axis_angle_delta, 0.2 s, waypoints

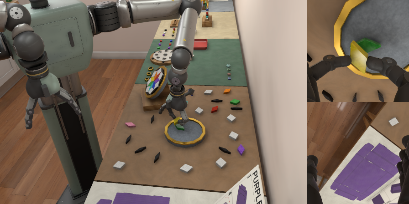R 397 -103 328, 0 0 -100, 0 100 0, 126, tips 0 -75 145, 23 74 147, 0 74 147, -23 74 147. L 358 374 58, -8 0 -100, 99 10 -8, 20, tips 0 21 129, 23 -89 140, 0 -17 130, -23 -87 140. Base. Camera 1191 -153 851, -73 37 -57, 50 86 -8

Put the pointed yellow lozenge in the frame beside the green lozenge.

right position: 0.0 0.0 0.0; rotation: 0.41 -0.91 -0.03 0.1
left position: 0.6 2.1 -0.3; rotation: 0.01 -0.04 1.00 9.5; gripper: 0.6; thumb: 0.0 -0.3 -0.1; index: 0.0 0.0 0.0; middle: 0.0 0.4 -0.2; ring: 0.0 0.0 0.0
base: 0.0 0.0 0.0
